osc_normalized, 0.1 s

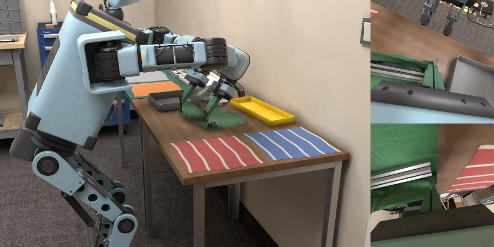R 458 -93 854, -62 -14 -77, 22 -97 0, 2. L 418 95 861, -62 -14 -77, -21 98 -1, 2. Base. Camera -106 -1612 1381, 28 90 -34, 95 -30 -1

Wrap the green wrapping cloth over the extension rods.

[-0.019, -0.006, 0.000, 0.000, 0.000, 0.000, 1.00, -0.017, 0.003, 0.000, 0.000, 0.000, 0.000, 1.00, 0.012, 0.000, 0.000]
